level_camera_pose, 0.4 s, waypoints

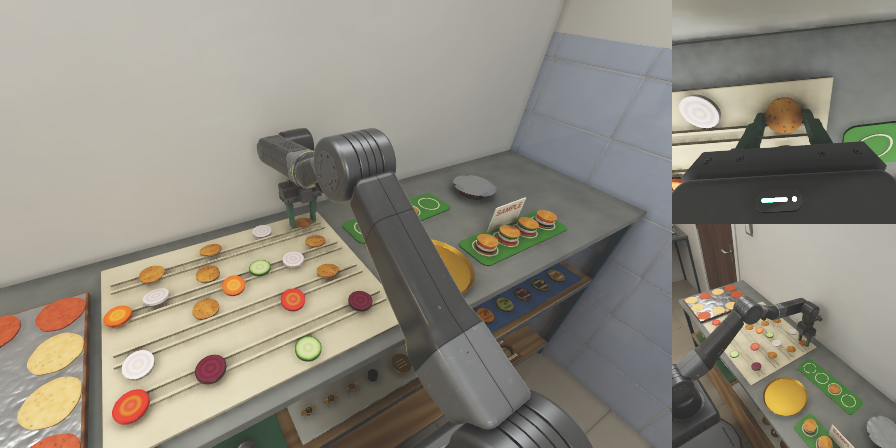R -77 574 785, 5 100 -8, 87 0 49, 54. Base. Camera 601, 2 60 80, 100 -3 0
R481643446505600492587500549054 B500500500

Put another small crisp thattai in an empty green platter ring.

R481643446505600492587500549052
